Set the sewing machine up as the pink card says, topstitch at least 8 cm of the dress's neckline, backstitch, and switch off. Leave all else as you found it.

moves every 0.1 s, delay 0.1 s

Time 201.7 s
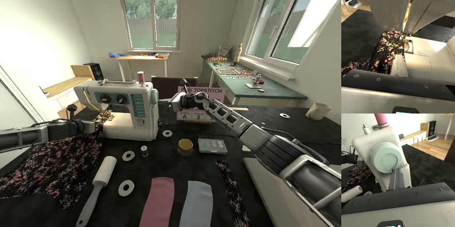C534 R485569383413525542543500590000e566561296 L402597374509550586599505487000e375536267 E506534

R497476510 L499502501
R496473500 L499501502
R495474490
R494482480 L500502501
R493490474 L500502501
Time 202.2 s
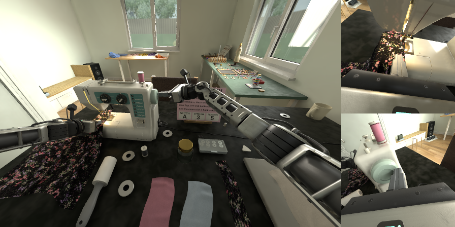C534 R485560385413526543544499590000e565554298 L402597374509550586599504487000e375536267 E506534

R493503473
R493513477
R494521484
R495525491
R495519497
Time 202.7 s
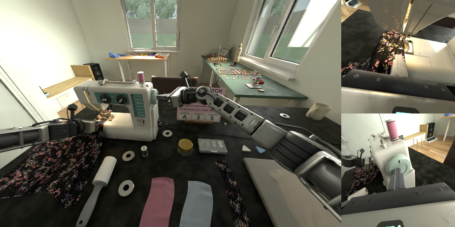C534 R484561375413525543544499590000e575558295 L402597375509550586599505487000e375536267 E506534

R496509499
R496502498
hold
R497503499
R498509505
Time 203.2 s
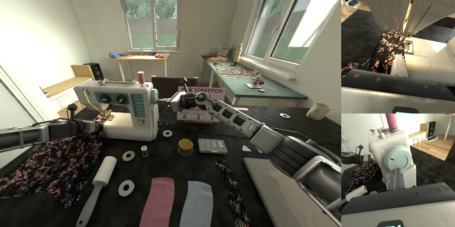C534 R484566375413525543544500590000e574560294 L403597375509550586599505487000e375536267 E506534

R498515513
R499512521 L500501501
R499504524
R498493522
R498485519 L499501501
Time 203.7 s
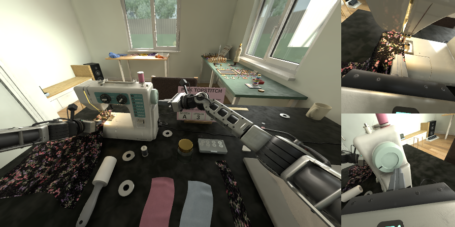C534 R485570382413525542543500590000e567561296 L403597375509550586599505487000e375536267 E506534

R497478511
R496473502
R495474491
R494478483
R493488476 L499501500
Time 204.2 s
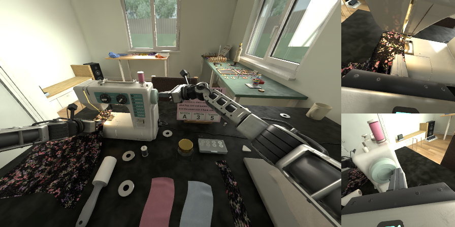C534 R485561385414526543544500590000e565554298 L403597375509550586599505487000e375536267 E506534

R493498473 L499501501
R493509475 L499501501
R494518481 L499501501
R495525490
R496527500 L499501502
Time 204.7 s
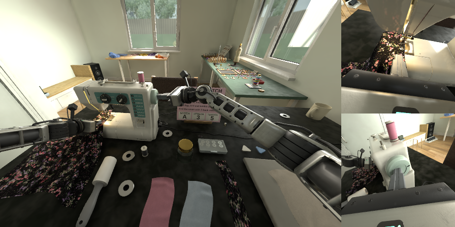C534 R484561375413525543545499590000e575558295 L402597375509550586599505487000e376536268 E506534

R497524511
R498517519
R498507523
R498498524
R498488520
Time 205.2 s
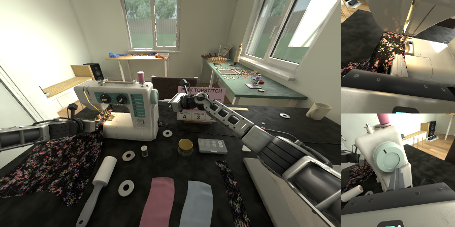C534 R484570381413525542543500590000e568561295 L402597375509550586599505487000e376536268 E506534

R498480514
R497475505
R496473495
R494477485
R494484478
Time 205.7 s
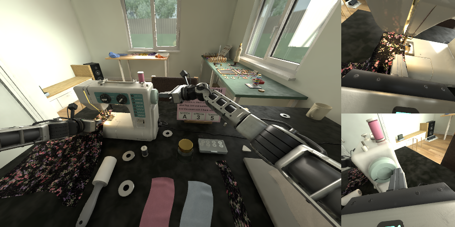C534 R485561386413526542544500590000e564555298 L402597375509550586599505487000e376536268 E506534

R493495474
R493506474
R494517479
R494524486 L499501501
R496527497
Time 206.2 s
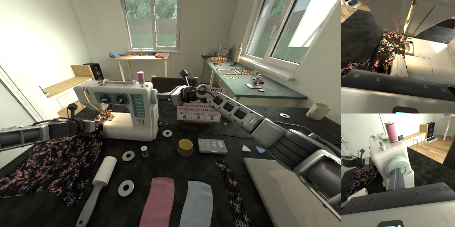C534 R484560376413525543545499590000e574557295 L402597375509550586599505487000e376536268 E506534

R497526508 L499501502
R498519517
R498511523 L500500502
R499500524 L500497500
R498490522 L502493496
